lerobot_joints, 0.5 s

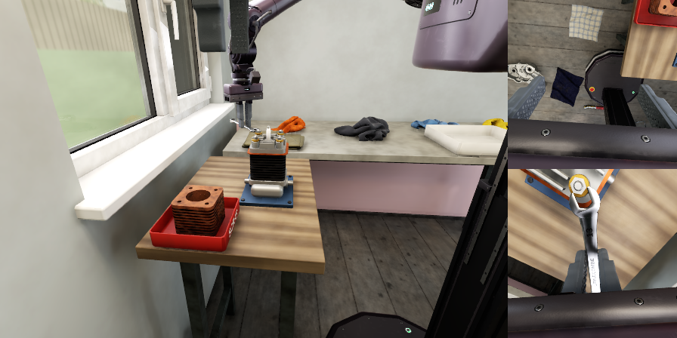R joints 110 44 -132 92 -61 13 -170, 515 -288 190, 0 -1 -100, 80 60 0, 13. L joints 144 45 -129 115 -78 33 151, 434 226 399, 0 0 -100, 0 -100 0, 110. Torso joints 837. Base. Camera 369 512 383, 14 -91 -40, -99 -14 -2
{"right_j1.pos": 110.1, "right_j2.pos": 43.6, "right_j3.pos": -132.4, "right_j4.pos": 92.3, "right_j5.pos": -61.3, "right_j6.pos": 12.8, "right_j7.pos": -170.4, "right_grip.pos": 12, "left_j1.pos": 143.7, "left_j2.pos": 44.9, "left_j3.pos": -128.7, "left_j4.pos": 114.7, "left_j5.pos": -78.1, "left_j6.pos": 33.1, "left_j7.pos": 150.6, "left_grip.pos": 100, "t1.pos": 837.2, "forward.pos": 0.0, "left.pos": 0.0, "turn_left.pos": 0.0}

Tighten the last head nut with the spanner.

{"right_j1.pos": 110.1, "right_j2.pos": 44.1, "right_j3.pos": -132.1, "right_j4.pos": 94.1, "right_j5.pos": -61.3, "right_j6.pos": 12.2, "right_j7.pos": -169.2, "right_grip.pos": 0, "left_j1.pos": 143.6, "left_j2.pos": 44.8, "left_j3.pos": -128.7, "left_j4.pos": 114.6, "left_j5.pos": -78.0, "left_j6.pos": 33.1, "left_j7.pos": 150.6, "left_grip.pos": 100, "t1.pos": 837.2, "forward.pos": 0.1, "left.pos": -0.2, "turn_left.pos": 0.0}
